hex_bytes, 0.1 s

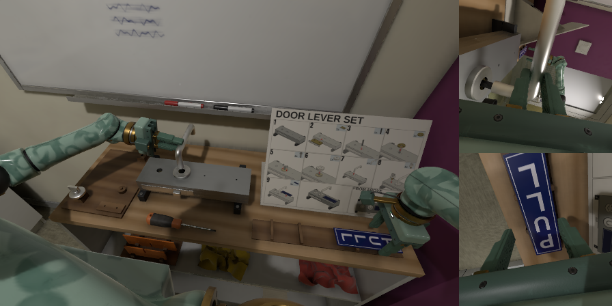R 391 527 242, 1 100 0, 15 0 99, 63. L -147 421 474, 97 17 -14, 17 -99 -3, 18. Base. Camera 584, 1 69 72, 100 -1 0

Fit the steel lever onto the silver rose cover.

8008008008008008006DC7FE7ED805800800800FF9800800800
